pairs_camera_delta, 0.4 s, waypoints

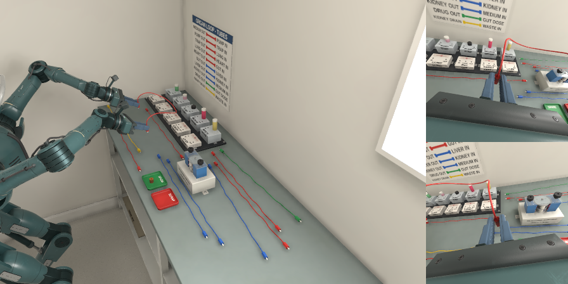R -291 -65 1445, 72 12 68, 57 44 -69, 13. L -370 -185 1623, 83 24 50, 31 54 -78, 13. Base. Camera 973, 2 -83 -55

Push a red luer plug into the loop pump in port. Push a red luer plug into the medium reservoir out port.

R: position x=-2 y=-1 z=+6 rotation rx=+1.7 ry=+1.0 rz=+0.3 grip=-13 | L: position x=+0 y=+1 z=+5 rotation rx=-0.7 ry=-0.1 rz=-1.6 grip=-12
